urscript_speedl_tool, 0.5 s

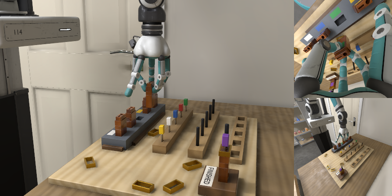R 11 195 879, -2 100 0, 94 2 -33, 15, tips 0 -16 146, 94 -31 143, 9 13 146, -9 13 145, -97 -32 142. Base. Camera 343, 0 25 97, 100 1 0

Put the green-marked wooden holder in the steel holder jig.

speedl(in_tool([0.036, -0.073, 0.080, 0.01, 0.00, 0.00]), a=5)
rq_move(254)
set_thumb([0.000, 0.000, 0.000])
set_index([-0.003, 0.002, 0.001])
set_middle([0.003, -0.001, 0.000])
set_ring([-0.002, 0.000, 0.001])
set_little([0.000, 0.000, 0.000])
set_base([0.000, 0.000, 0.000])
